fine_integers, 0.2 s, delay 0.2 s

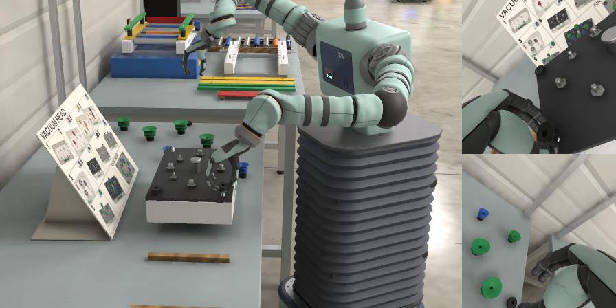R 471 -288 218, 0 0 -100, 64 -77 0, 38, tips 12 14 104, 20 64 106, 6 65 105. L 639 402 132, 0 0 -100, -100 9 0, 23, tips 13 -22 105, 20 -58 105, 5 -57 105. Base. Camera 1134 1682 750, -35 -86 -37, -93 37 0
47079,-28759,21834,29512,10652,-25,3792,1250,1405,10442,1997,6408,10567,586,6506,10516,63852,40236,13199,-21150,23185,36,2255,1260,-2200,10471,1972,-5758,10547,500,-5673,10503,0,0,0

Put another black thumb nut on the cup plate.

47076,-28753,21835,29515,10653,-8,3790,1266,1413,10444,1992,6402,10570,588,6500,10520,63869,40229,12720,-21151,23182,32,757,1460,-2900,10271,1898,-5234,10438,499,-5449,10445,-1,1,0
